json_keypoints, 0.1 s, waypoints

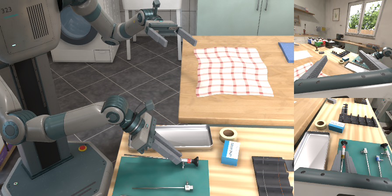R 761 163 32, 52 49 -70, 69 -73 0, 14. L 471 445 241, 98 -18 -7, -16 -95 25, 128. Camera 1357 -388 827, -66 49 -57, 63 78 -5
{"right": {"points": [698.7, 104.1, 115.8, 749.1, 175.4, 31.7, 772.6, 150.6, 31.7]}, "left": {"points": [353.3, 467.2, 249.9, 459.3, 374.8, 260.0, 482.7, 516.2, 222.8]}}

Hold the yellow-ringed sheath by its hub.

{"right": {"points": [699.6, 103.4, 116.1, 754.3, 169.8, 31.8, 768.1, 155.3, 31.7]}, "left": {"points": [353.3, 466.6, 250.1, 459.3, 374.1, 260.2, 482.8, 515.5, 223.3]}}
